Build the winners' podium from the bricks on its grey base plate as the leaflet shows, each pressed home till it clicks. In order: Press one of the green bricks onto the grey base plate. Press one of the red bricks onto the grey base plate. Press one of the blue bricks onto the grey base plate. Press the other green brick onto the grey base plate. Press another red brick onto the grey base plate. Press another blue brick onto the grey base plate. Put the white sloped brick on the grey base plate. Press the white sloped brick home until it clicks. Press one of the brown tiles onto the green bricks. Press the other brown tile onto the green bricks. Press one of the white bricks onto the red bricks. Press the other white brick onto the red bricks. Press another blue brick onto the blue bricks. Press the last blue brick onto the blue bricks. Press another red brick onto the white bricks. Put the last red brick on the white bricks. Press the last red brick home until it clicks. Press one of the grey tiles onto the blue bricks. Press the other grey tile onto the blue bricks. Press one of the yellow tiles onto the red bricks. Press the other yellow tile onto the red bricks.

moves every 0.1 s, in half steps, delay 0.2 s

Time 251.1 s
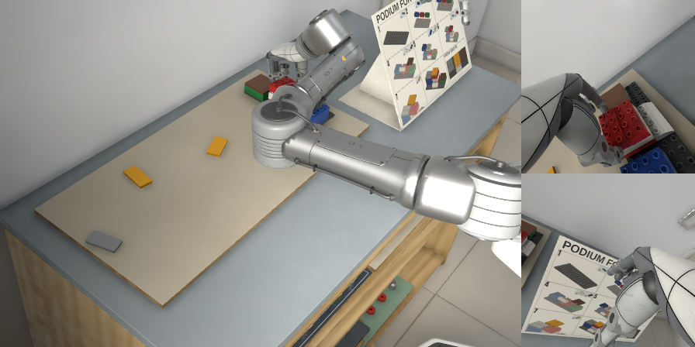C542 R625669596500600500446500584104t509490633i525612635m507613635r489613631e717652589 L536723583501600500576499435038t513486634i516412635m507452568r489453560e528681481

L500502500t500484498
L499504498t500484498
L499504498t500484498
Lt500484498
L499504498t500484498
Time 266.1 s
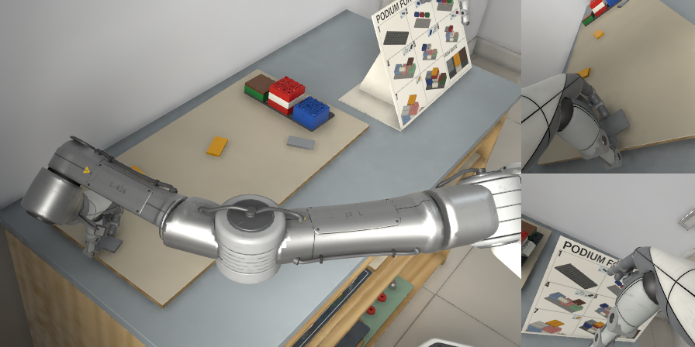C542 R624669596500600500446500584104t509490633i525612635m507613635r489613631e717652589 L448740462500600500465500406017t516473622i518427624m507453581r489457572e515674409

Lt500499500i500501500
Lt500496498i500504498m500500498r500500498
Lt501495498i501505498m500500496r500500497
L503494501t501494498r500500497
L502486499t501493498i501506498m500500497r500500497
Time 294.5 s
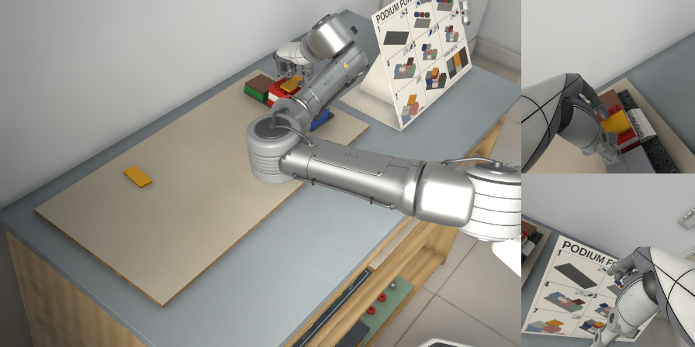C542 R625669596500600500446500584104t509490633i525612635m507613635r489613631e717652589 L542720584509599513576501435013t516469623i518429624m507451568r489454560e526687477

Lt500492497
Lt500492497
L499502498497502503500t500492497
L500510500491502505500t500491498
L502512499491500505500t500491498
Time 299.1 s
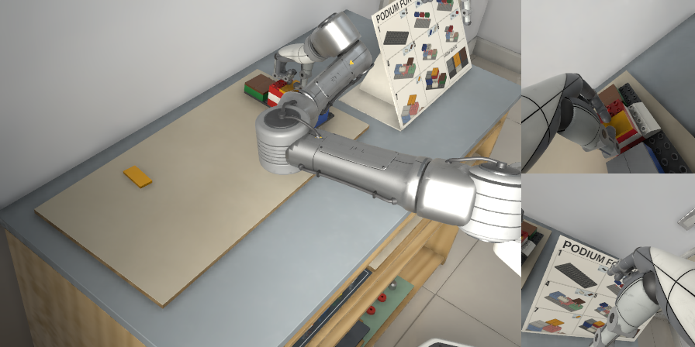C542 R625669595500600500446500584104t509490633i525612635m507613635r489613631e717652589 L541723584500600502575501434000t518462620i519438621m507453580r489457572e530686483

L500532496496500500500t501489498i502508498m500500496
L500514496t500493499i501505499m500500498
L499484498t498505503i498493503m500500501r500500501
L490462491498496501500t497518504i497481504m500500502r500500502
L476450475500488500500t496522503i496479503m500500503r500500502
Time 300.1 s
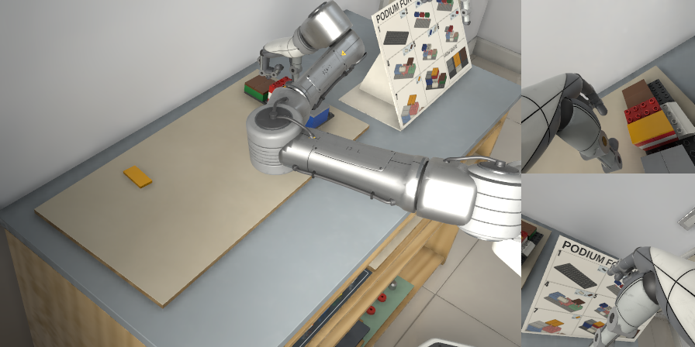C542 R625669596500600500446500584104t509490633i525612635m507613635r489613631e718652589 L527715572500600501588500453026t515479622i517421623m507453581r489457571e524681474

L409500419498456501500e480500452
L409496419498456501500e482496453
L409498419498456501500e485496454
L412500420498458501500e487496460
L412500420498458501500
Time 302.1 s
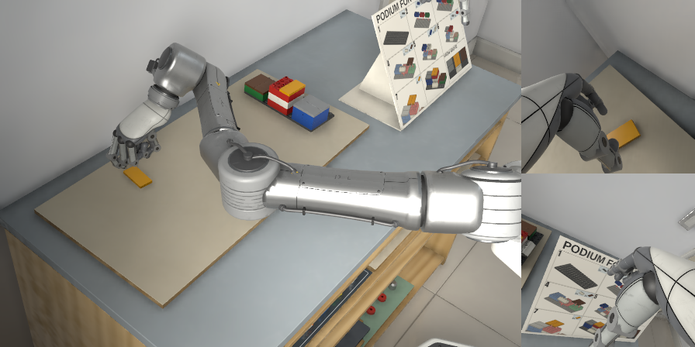C542 R624669596500600500446500584104t509490633i525612635m507613635r489613631e717652589 L455729510500600500572500570026t515479622i517420623m507453581r489457572e515682448

hold
hold
L504498500
hold
L504496500
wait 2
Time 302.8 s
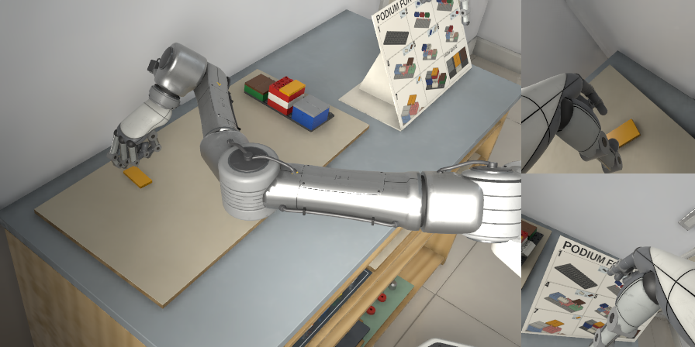C542 R624669596500600500446500584104t509490633i525612635m507613635r489613631e717652589 L456729511500600500572500569026t515479622i517420623m507453581r489457572e515682448

Re494512500 L504526499
L504552499
L502552499
L502530499
L503514497
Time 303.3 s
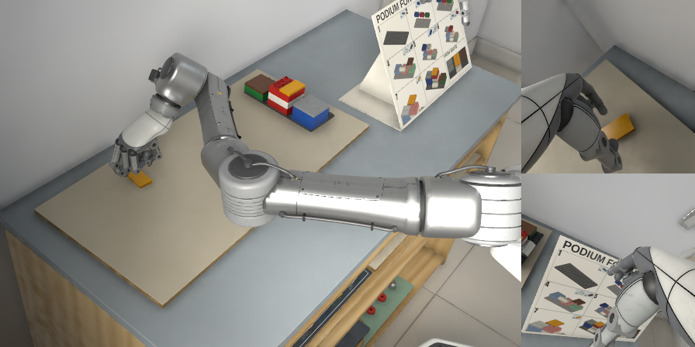C542 R624669596500600500446500584104t509490633i525612635m507613635r489613631e717653589 L456737511500600500572500569026t515479622i517420623m507453581r489457572e516687449

hold
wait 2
Lt501496500i500503500
Lt501494500i500505500
hold
Lt501495500i501505500
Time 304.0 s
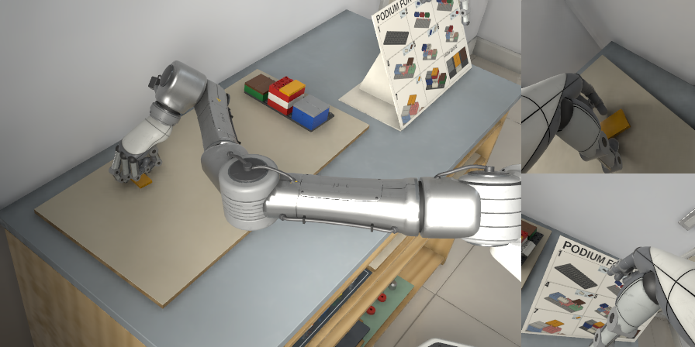C542 R624669596500600500446500584104t509490633i525612635m507613635r489613631e717653589 L456740511500600500572500569024t515477622i517422623m507453581r489457572e516688448

Lt501495500i501505500
Lt501495500i501505500
Lt501495500i500505500
Lt500498500i500501500
Lt500496498i500503498m500500498r500500499
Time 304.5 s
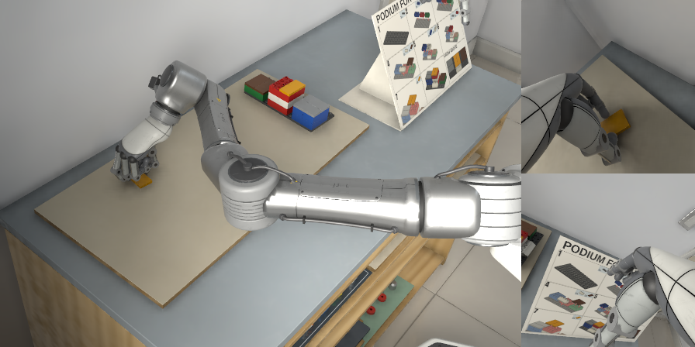C542 R624669596500600500446500584104t509490633i525612635m507613635r489613631e717653589 L456739511500600500572500569013t516470623i518429624m507453581r489457572e516688448

Lt501495498i501504498m500500496r500500497
L502494499t501493498i501505498
L502486499t501493498i501506498m500500497r500500497
L502474499500502500500t501492498i501507498m500500497r500500497
L504464499500508500500t501492498i501508498m500500497r500500497
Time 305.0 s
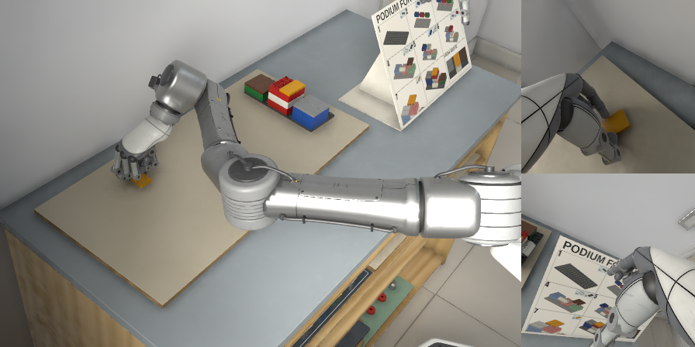C542 R624669596500600500446500584104t509490633i525612635m507613635r489613631e717653589 L456738511500600500572500569013t516469622i518429623m507453576r489457568e516687448

L508450503501514502500t501491497i501509497m500500497r500500497
L514436510503520501500t501491498m500500497r500499497
L529428525503528501500e495466487
L550426547503536503500t500491498m500500497r500499497e496466500
L570440566503540503500e499478513
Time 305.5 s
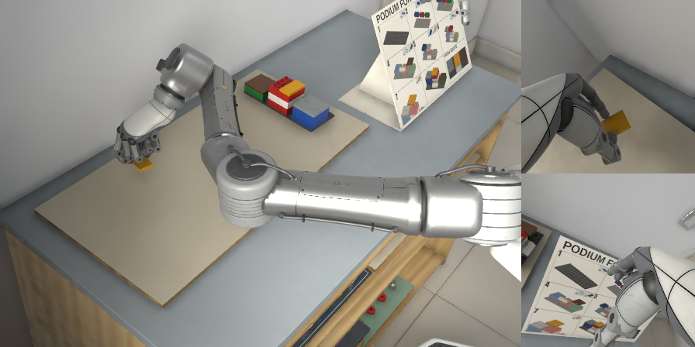C542 R624669596500600500446500584104t509490633i525612635m507613635r489613631e717653589 L460723515499600501584500554012t516469623i518429624m507453572r489456564e514681444

L584466579504542500500t501491497m500500497r500499498e502492523
L589486588504544500500
L592494589504544500500t501491497m500499498r500499499
L591498587504544500500
L592498589506544500500e511510545
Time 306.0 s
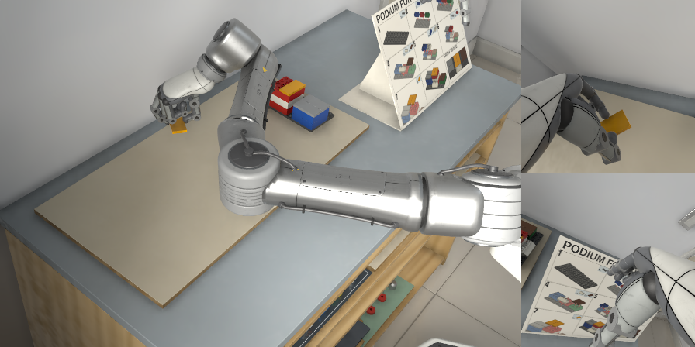C542 R624669596500600500446500584104t509490633i525612635m507613635r489613631e717653589 L480716535498600505598501521013t516469623i518429624m507452568r489455561e515679449

L592498589506544500500e512504549
L591498587506544500500
L591500587506544498500t500491497r500499499
L590498590506544498500t500491497
L589498588506544498500t500491497e522506558
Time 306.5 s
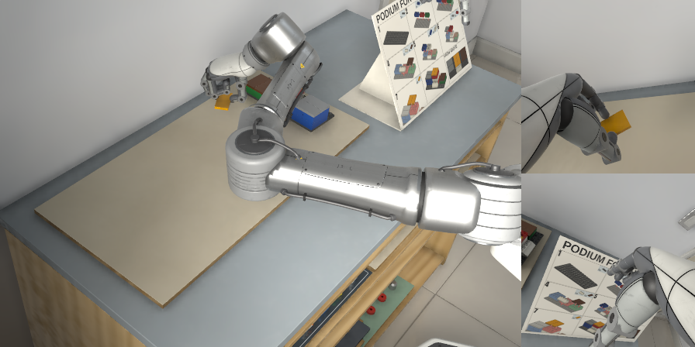C542 R624669596500600500446500584104t509490633i525612635m507613635r489613631e717653589 L505716560501600509598501479013t516469623i518429624m507452568r489454560e518681461

L589500588507544497500t500491497e524504557
L585502583507542497500t500491497
L575502574506536498500t500491497
L561508560506530498500t500491497
L545518545506524498500t500491497
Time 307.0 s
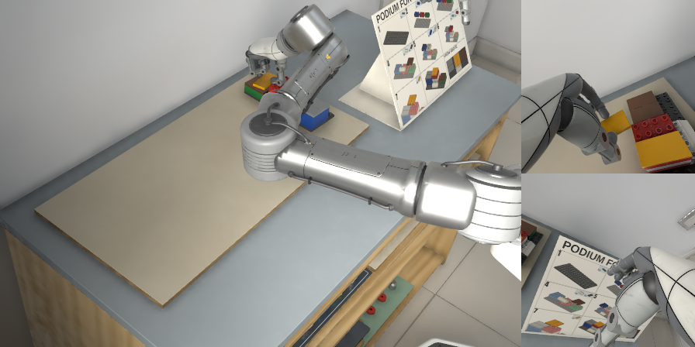C542 R625669596500600500446500584104t509490633i525612635m507613635r489613631e717653589 L530717585507599512581501441013t516469623i518429624m507452568r489453560e525682476

L527518526504516499500t500491497
L510510509t500491498
L502502499t500491498
Lt500491497
L499498498502500499500t500491497
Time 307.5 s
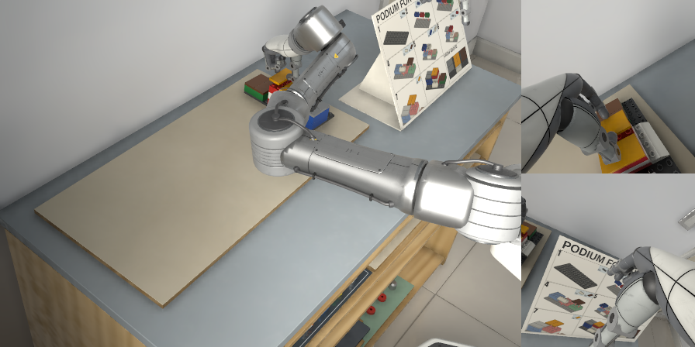C542 R625669596500600500446500584104t509490633i525612635m507613635r489613631e717653589 L535720590509599513575502434013t516469623i518429624m507452568r489453560e527685480

Lt500491497
Lt500491497
Lt500491497
L500498496t500491497
L498498494t500491497
Lt500491497
Lt500491497
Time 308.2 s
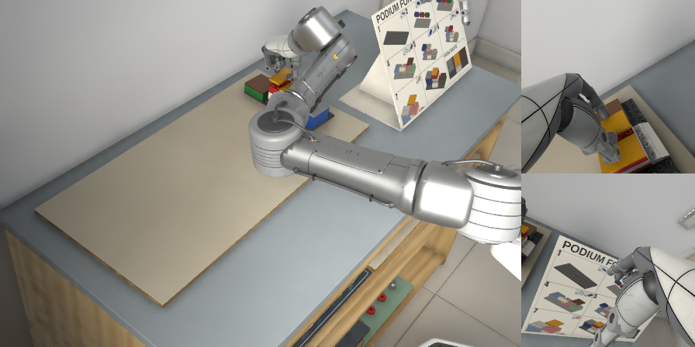C542 R625669596500600500446500584104t509490633i525612635m507613635r489613631e717653589 L535720590509599513575502434013t516469623i518429624m507452568r489453560e527685479

Lt500491497
Lt500491497
L502500499498500501500t500491497
L506508500495500504500t500491497
L511514500492502507500t500491497
L509512496t500491497
L506504493t500491497
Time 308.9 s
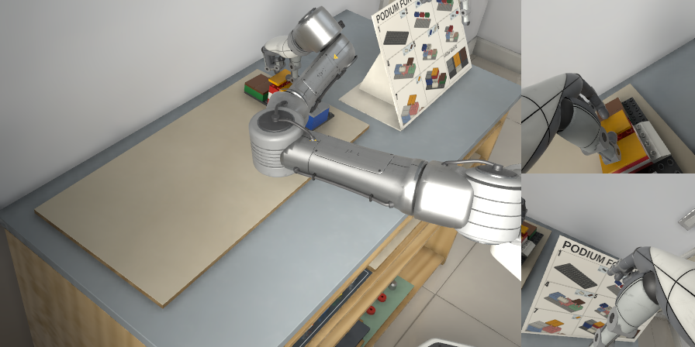C542 R625669596500600500446500584104t509490633i525612635m507613635r489613631e717653589 L536722590507599510574502433013t516469623i518429624m507452568r489453560e528685481

L503500492t500491497
Lt500492497
L498500494t500492498e499492503
L497500493t500492498e498494501
L497500493t499492498
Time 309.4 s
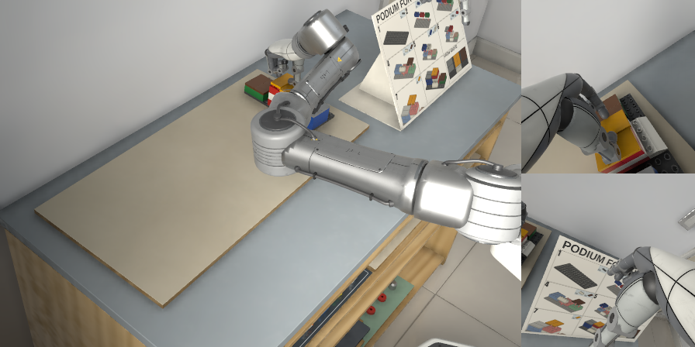C542 R625669596500600500446500584104t509490633i525612635m507613635r489613631e717653589 L536722589506599509574502433013t516469622i518428624m507452568r489453560e528685481

L498500494t499492497
Lt499492497
L502500499t499492497
Lt499492498
L502500499t499492498
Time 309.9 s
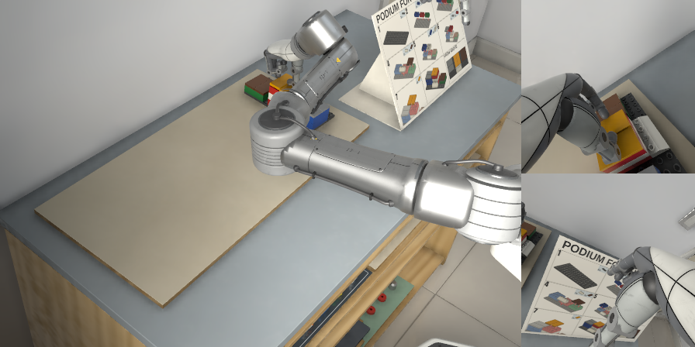C542 R625669596500600500446500584104t509490633i525612635m507613635r489613631e717653589 L536722588506599509574502433013t516469622i518428624m507452568r489453560e527685480

Lt499492498
Lt499492498
Lt499492498
Lt499492498
Lt499494498i501507497
L502498499t500498499i501502499
Lt500501500i500499500
L502496499500500500500
L502494499t500501500i500498500
L501484497t500503500m500500501r500501501
L501478497t499504500i499497500m500501506r500502505
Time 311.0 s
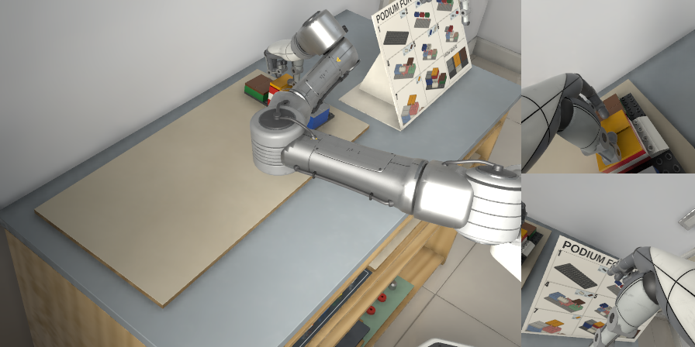C542 R625669596500600500446500584104t509490633i525612635m507613635r489613631e717653589 L536722589506599509574502433014t516470622i518428624m507452568r489453560e528684481

L501482497r500503508
Lm500500506r500502508
Lm500500506r500501506
Lm500500506
L499498498498500501500t500498500i500502500r500500502
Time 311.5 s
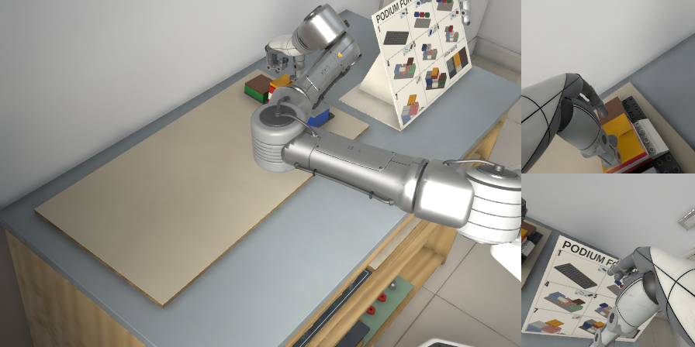C542 R625669596500600500446500584104t509490633i525612635m507613635r489613631e717653589 L536719589506599509574502433019t516474622i517425624m507452575r489457568e528683481

L497500499489498506500t501494500i501505500m500500502
L496502500483496511500t501491500i501509500r500500501
L496500500486498509500t501495500i501505500
Lt501495500i501505500
Lt500497499i500502499
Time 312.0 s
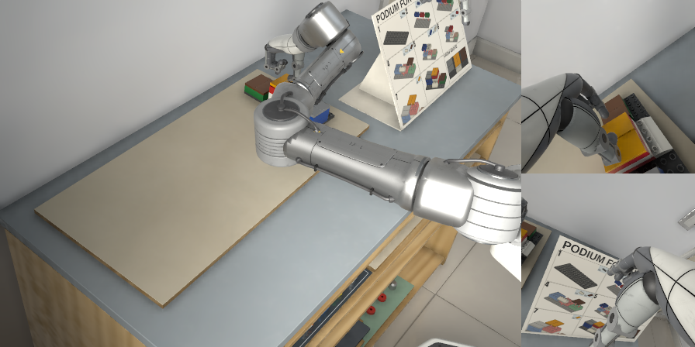C542 R625669596500600500446500584104t509490633i525612635m507613635r489613631e717653589 L535720589501600501575500434009t517467623i518431624m507453580r489457571e530681485

L501498497t501491497i501508496m500500498r500500498
L501504497t500498500i500502500m500500501r500500501
L501512497t500497499i500503499m500500501r500500499
L501520497t500492498i501507498m500500498r500499498
L499524498t500501501i500499501m500500501r500500501
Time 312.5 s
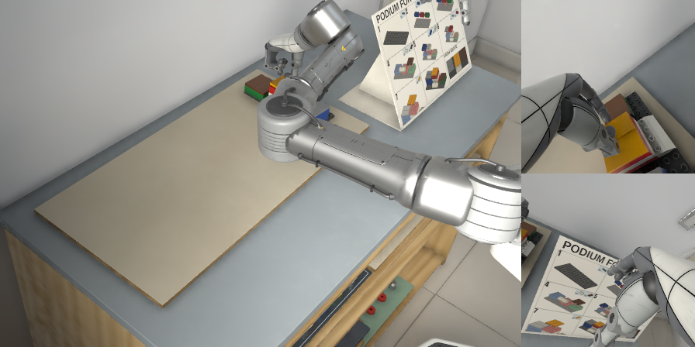C542 R625669596500600500446500584104t509490633i525612635m507613635r489613631e717653589 L535721589500600500575500434000t518461621i519436622m507453579r489457571e530681485

L499528498t500498500i500502500m500500499r499500500
L501534497t499507503i499495504m500500502r500500502
L499534498t498508504i498494505
Lt498509505i498493506
L501530497t498510505i498491506
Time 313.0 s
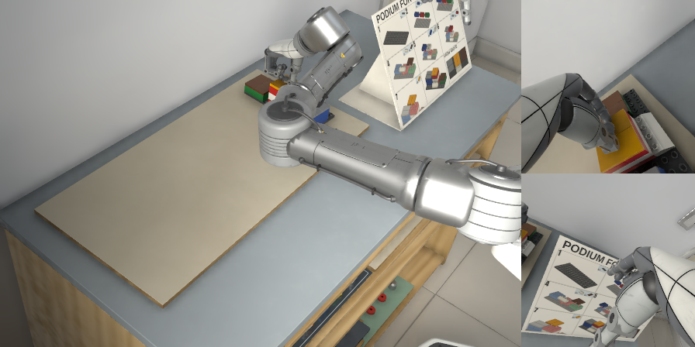C542 R625669595500600500446500584104t509490633i525612635m507613635r489613631e717653589 L535724589500600501575501434000t519457619i520441620m507453579r489456571e530684485

Lt498511505i498490507
L501526497t497515505i497486507
L501502497t496520505i496481507
L502474495t496525504i496475506e500478504
L502448493t496524502i496472504e497462503
L505426490t498510499i498487499
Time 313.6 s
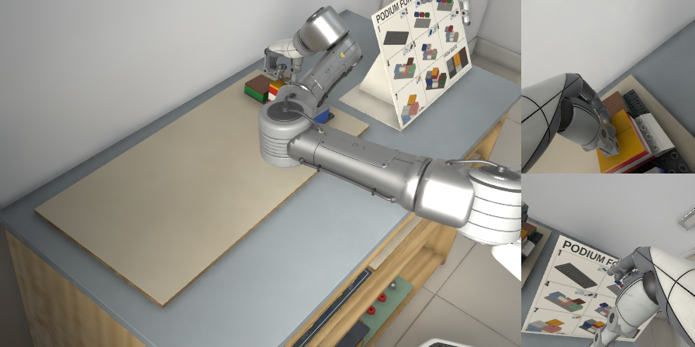C542 R625670596500600500446500584104t509490633i525612635m507613635r489613631e717654589 L535722589500600500575500434011t516470623i518432624m507453580r489456571e530682485

L509422479t500502499i500497498
L513430473t500500502i501501501
L515436466t499504506i501497505
L519444459i501496506
L522446451t499502503i500497504
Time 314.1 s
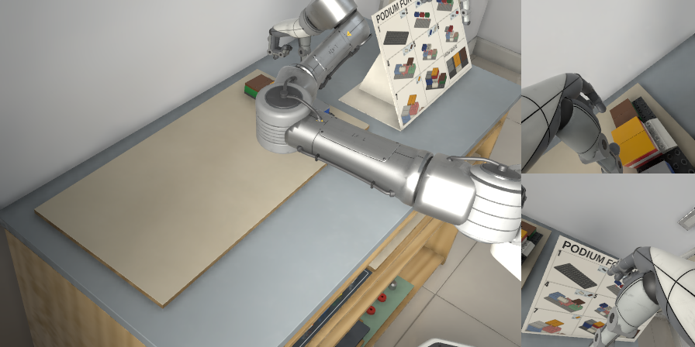C542 R625669596500600500446500584104t509490633i525612635m507613635r489613631e717653589 L538704583500600500575500434037t513486626i516412628m507453580r489456571e528672483

L527450443t500500501
L530454433e484474470
L531462430t500501501
L519476454t500502501
L507490485
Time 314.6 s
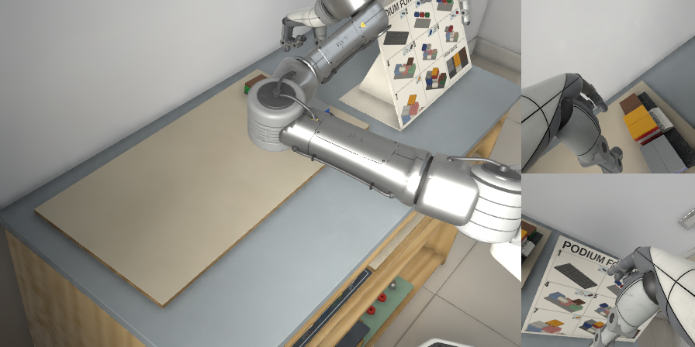C542 R625669596500600500446500584104t509490633i525612635m507613635r489613631e717654589 L545691568499600501575501434041t513488630i516409632m507453580r489456571e523666474

hold
hold
hold
hold
hold
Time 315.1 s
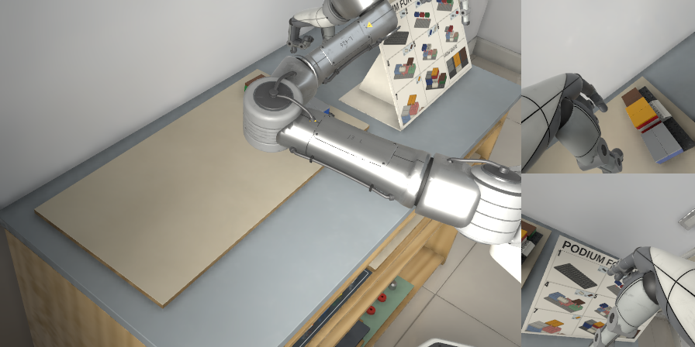C542 R624669596500600500446500584104t509490633i525612635m507613635r489613631e717654589 L545690566500600500575500434042t512489631i516409632m507453580r489456571e523665474

hold
hold
hold
hold
hold
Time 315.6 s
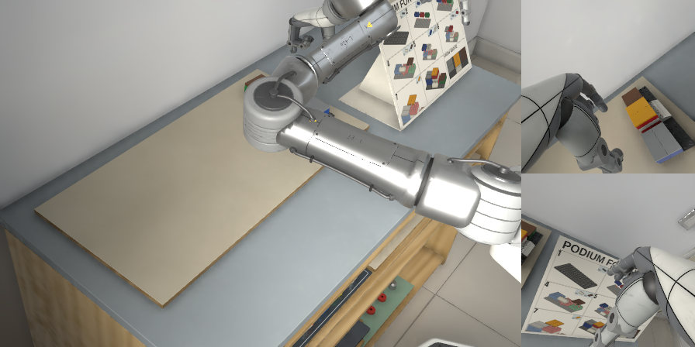C542 R625669596500600500446500584104t509490633i525612635m507613635r489613631e717654589 L545690566500600500575500434042t512489631i516409632m507453580r489456571e523665474

hold
hold
hold
hold
hold
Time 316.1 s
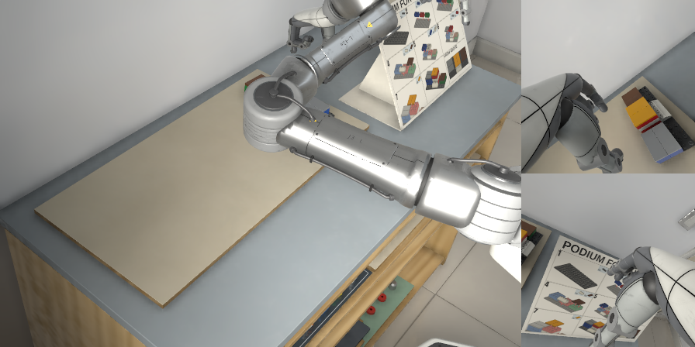C542 R625669596500600500446500584104t509490633i525612635m507613635r489613631e717654589 L545690566500600500575500434042t512489631i516409632m507453580r489456571e523665474

done
